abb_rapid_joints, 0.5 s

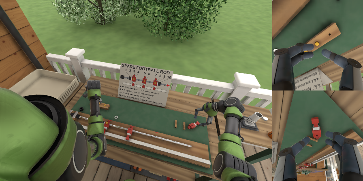R joints 2 40 55 43 -84 132, 676 -138 87, -27 20 -94, -60 -80 1, 42, tips 0 -30 145, 12 29 146, -12 29 146. L joints 40 16 94 -14 -72 -159, 482 585 79, 0 0 -100, 48 88 0, 18, tips 0 18 129, 12 -17 131, -12 -17 131. Torso joints 630. Base. Head 29 47. Camera 102 39 837, 60 33 -73, 48 -88 0
T_ROB_R: MoveAbsJ [1.8,39.9,54.5,42.6,-84.2,132.0], vmax, fine, tool0;
T_ROB_R: g_MoveTo 41.5;
T_ROB_R: Set_thumb [0.0,-29.8,145.3];
T_ROB_R: Set_index [11.5,29.0,146.2];
T_ROB_R: Set_middle [-11.5,28.6,146.2];
T_ROB_L: MoveAbsJ [39.6,16.1,93.7,-14.2,-72.3,-158.7], vmax, fine, tool0;
T_ROB_L: g_MoveTo 18.2;
T_ROB_L: Set_thumb [0.0,18.2,129.4];
T_ROB_L: Set_index [11.5,-17.3,130.7];
T_ROB_L: Set_middle [-11.5,-16.9,130.8];
Set_torso [629.7];
Set_base [0.0,0.0,0.0];
Set_head [28.5,46.9];

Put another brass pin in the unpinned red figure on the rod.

T_ROB_R: Set_index [11.5,29.1,146.0];
T_ROB_R: Set_middle [-11.5,28.7,146.1];
T_ROB_L: MoveAbsJ [39.7,15.6,91.1,-14.4,-69.4,-157.9], vmax, fine, tool0;
T_ROB_L: g_MoveTo 18.5;
T_ROB_L: Set_thumb [0.0,18.4,129.8];
T_ROB_L: Set_index [11.5,-17.4,130.7];
T_ROB_L: Set_middle [-11.5,-16.2,131.0];
Set_base [0.0,0.1,0.0];
